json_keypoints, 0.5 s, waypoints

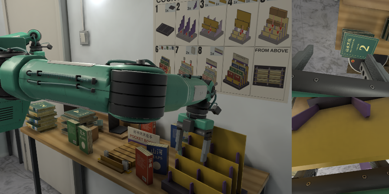R 474 -556 919, -15 3 -99, -8 -100 -1, 91. L 442 490 1096, 1 0 -100, 0 -100 0, 110. Base. Camera -147 -945 1283, 70 67 -24, 69 -73 -1
{"right": {"points": [492.5, -559.3, 1038.0, 478.4, -500.5, 920.3, 469.5, -611.6, 918.6]}, "left": {"points": [441.4, 490.1, 1215.9, 442.5, 425.0, 1095.9, 442.5, 555.0, 1095.8]}, "base": [0.0, 0.0, 0.000]}

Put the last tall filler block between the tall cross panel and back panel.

{"right": {"points": [492.9, -522.6, 1096.4, 472.7, -464.4, 978.6, 477.9, -578.8, 976.8]}, "left": {"points": [441.0, 490.4, 1215.9, 442.2, 425.3, 1095.9, 442.2, 555.3, 1095.8]}, "base": [0.1, -0.1, 0.000]}
